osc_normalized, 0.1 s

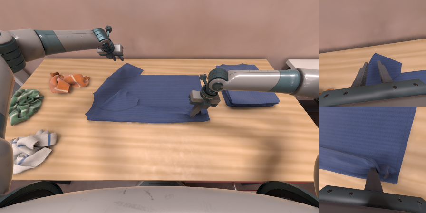R 495 -179 822, 0 17 -99, 1 -99 -17, 0. L 868 269 909, 58 0 -81, 0 -100 0, 36. Base. Head 0 55. Camera 129 0 1428, 57 0 -82, 0 -100 0

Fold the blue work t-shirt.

[0.026, -0.053, -0.002, 0.000, 0.000, 0.000, 1.00, 0.000, 0.000, 0.000, 0.000, 0.000, 0.000, 0.43, 0.000, 0.000, 0.000, 0.000, 0.000]
